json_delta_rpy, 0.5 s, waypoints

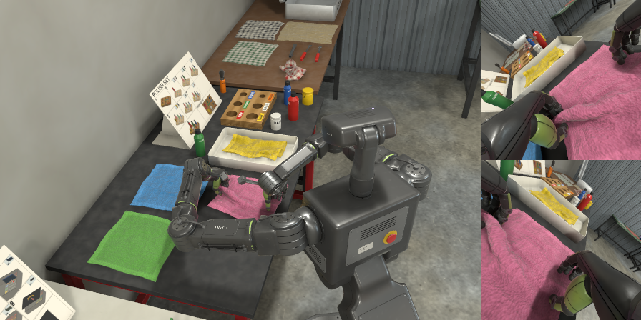R 404 82 16, 5 3 -100, 76 -65 1, 47, tips 15 18 124, 21 78 126, 4 84 125, -12 77 122, -28 79 109. L 552 217 15, -3 -4 -100, -60 80 -1, 18, tips 16 -39 121, 21 -70 125, 4 -74 124, -13 -73 122, -28 -74 109. Base. Camera -713 666 1206, 73 -31 -61, -43 -90 -6

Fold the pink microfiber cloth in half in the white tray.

{"right": {"position": {"x": -2.9, "y": 1.8, "z": -2.7}, "rotation": {"roll": 0.1, "pitch": 0.4, "yaw": 0.1}, "grip": 0.15, "thumb": {"thumb_x": 0.7, "thumb_y": 19.8, "thumb_z": -3.0}, "index": {"index_x": 0.0, "index_y": -13.7, "index_z": -1.8}, "middle": {"middle_x": 0.0, "middle_y": -7.9, "middle_z": -1.1}, "ring": {"ring_x": 0.0, "ring_y": -6.0, "ring_z": 0.0}, "little": {"little_x": 0.0, "little_y": -5.9, "little_z": 0.0}}, "left": {"position": {"x": -1.6, "y": 2.7, "z": -4.0}, "rotation": {"roll": 0.4, "pitch": 0.5, "yaw": 0.1}, "grip": 0.48, "thumb": {"thumb_x": -1.9, "thumb_y": 25.2, "thumb_z": 3.8}, "index": {"index_x": 0.0, "index_y": -6.6, "index_z": 0.6}, "middle": {"middle_x": 0.0, "middle_y": -0.3, "middle_z": 1.0}, "ring": {"ring_x": 0.0, "ring_y": -3.6, "ring_z": 0.0}, "little": {"little_x": 0.0, "little_y": -3.3, "little_z": 0.0}}, "base": {"forward": 0.4, "left": -0.1, "turn_left": 0.0}}
